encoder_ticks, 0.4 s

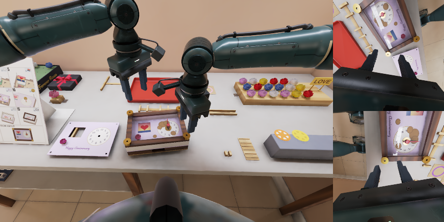R joints 106 27 -103 108 102 -81 149, 404 -64 125, 1 0 -100, 94 33 1, 45. L joints 101 27 -88 90 100 -97 -63, 478 94 190, 0 -1 -100, -80 60 0, 55. Torso joints 325. Base. Head 0 44. Camera 112 0 457, 72 0 -69, 0 -100 0
3258,2354,881,3278,3208,1131,3749,45,3198,2358,1052,3074,3188,942,1328,55,325,0,0,2048,2048,2548

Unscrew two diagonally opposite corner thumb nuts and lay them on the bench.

3258,2353,881,3278,3208,1130,3748,45,3146,2403,1044,3064,3139,968,816,45,325,0,0,2048,2048,2548
